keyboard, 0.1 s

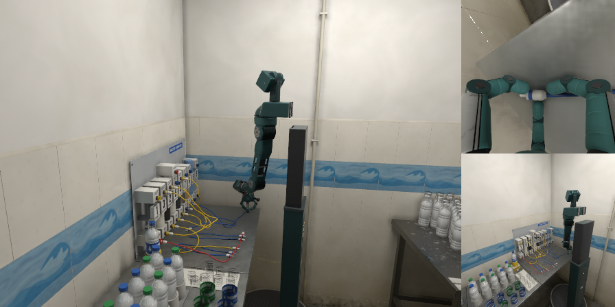R 145 848 2041, 9 98 15, -92 14 -36, 30, tips 0 -23 136, 20 12 136, -21 12 136. Base. Camera 849, 0 20 98, 100 -1 0

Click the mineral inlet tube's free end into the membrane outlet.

> x1 thumb 0 3 0 index -2 -1 0 middle 2 -1 0
